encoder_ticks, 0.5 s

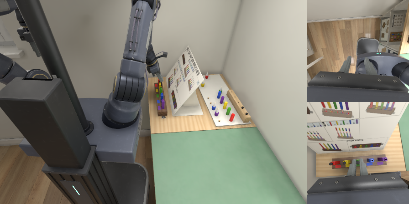R joints -12 37 -19 116 -59 39 128, 422 -310 174, 6 -40 -91, -99 -15 0, 10. L joints -17 -21 1 121 -18 87 20, 236 235 422, 0 0 -100, 0 -100 0, 40. Torso joints 589. Base. Camera -495 -352 806, 74 8 -67, 9 -100 -2
1909,2464,1834,3363,1377,2490,3508,10,1859,1806,2062,3426,1839,3035,2275,40,589,0,0,2048

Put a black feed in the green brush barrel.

1907,2494,1822,3365,1355,2457,3543,0,1859,1806,2062,3426,1839,3035,2275,40,589,0,0,2048
